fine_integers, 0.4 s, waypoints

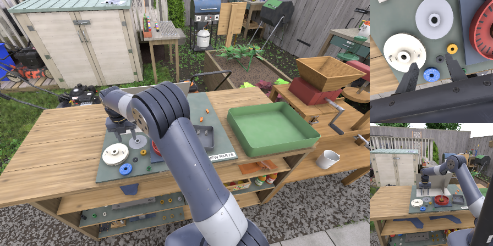R 548 289 125, 0 1 -100, 0 -100 -1, 52. Base. Camera 21 137 690, 70 -15 -70, -22 -98 0
54759,28899,12483,-31366,40,8,5229,0,0,0

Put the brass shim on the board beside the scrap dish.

54696,13542,15286,-31400,37,31,5229,1,-22,1
